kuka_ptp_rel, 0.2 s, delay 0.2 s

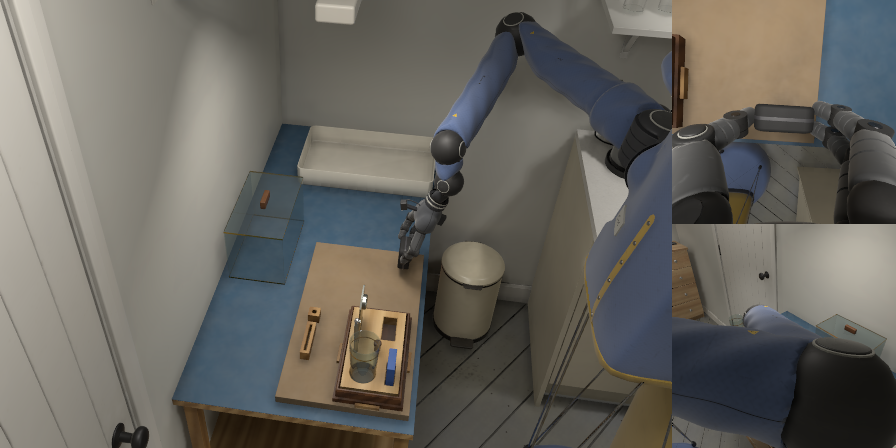R joints 96 62 -120 132 -60 -32 -118, 602 -329 111, 35 1 -94, 2 -100 0, 70, tips 0 -47 176, 15 46 178, -15 46 178. Torso joints 807. Base. Camera 578 1145 1463, 12 -75 -66, -99 -17 2

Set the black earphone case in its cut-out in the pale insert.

PTP_REL {A1 -0.25, A2 -6.27, A3 1.50, A4 -0.40, A5 -2.53, A6 0.49, A7 6.93}
GRIP(55.4)
SET_base({forward -0.1, left -0.1, turn_left -0.07})
